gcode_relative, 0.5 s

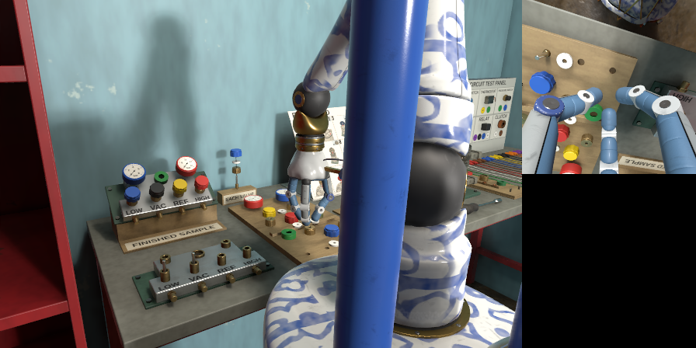R 380 -1 86, 0 1 -100, 5 100 1, 18, tips 0 -17 147, 15 8 147, -15 9 146. Base. Camera -306 328 407, 91 -30 -29, -31 -95 -1

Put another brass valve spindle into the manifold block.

G91 G1 X8.9 Y-90.3 Z-24.9 A0.0 B0.0 C0.0 S18.5
